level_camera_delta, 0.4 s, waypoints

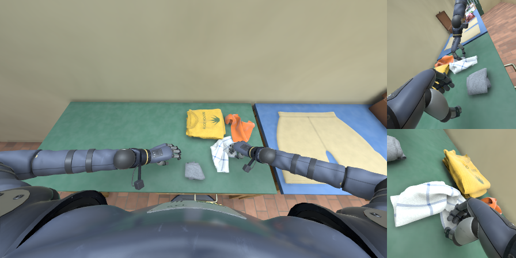R 239 715 271, -2 100 3, -60 -3 80, 15, tips 15 34 123, 21 63 124, 4 66 124, -13 63 122, -27 65 109. L -101 603 199, 23 97 11, -88 26 -39, 45, tips 15 -17 124, 21 -77 125, 4 -77 126, -13 -77 122, -28 -79 109. Base. Head 3 58. Camera 1529, 0 85 53, 100 0 0

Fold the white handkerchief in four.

R500502500500500500499t499494501i500502501m500501500r500503500l500504500 L500500501500500500501t500500500i500500500m500500500r500500500l500500500 B500500500 E499500
